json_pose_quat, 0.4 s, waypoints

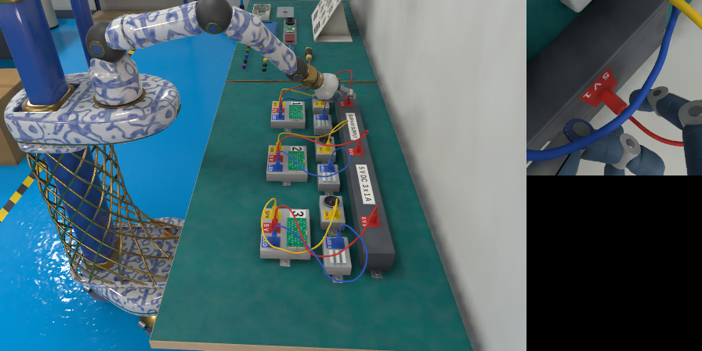R 778 180 88, 70 40 -59, 52 28 81, 35, tips 0 29 102, 20 12 146, -20 12 147. Base. Camera 570 -1177 780, -5 79 -61, 100 5 -2
{"arm": {"position": [0.778, 0.180, 0.088], "rotation": [0.223, 0.453, 0.768, 0.393], "gripper": 0.035, "thumb": [0.000, 0.029, 0.102], "index": [0.020, 0.012, 0.146], "middle": [-0.020, 0.012, 0.147]}, "base": [0.000, 0.000, 0.000]}

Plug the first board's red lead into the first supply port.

{"arm": {"position": [0.753, 0.166, 0.116], "gripper": 0.034, "index": [0.020, 0.011, 0.146]}}
